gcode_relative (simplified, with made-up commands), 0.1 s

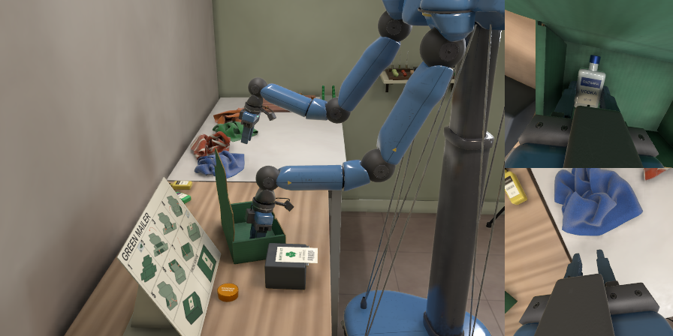R 602 -405 152, 24 -8 -97, -34 -94 0, 30. L 594 195 22, 21 4 -98, 17 -99 0, 45. Base. Camera 617 1571 871, -2 -92 -39, -100 4 -4

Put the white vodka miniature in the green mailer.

T2 G91 G1 X0.0 Y0.0 Z0.0 A0.0 B0.0 C0.0 S56.4
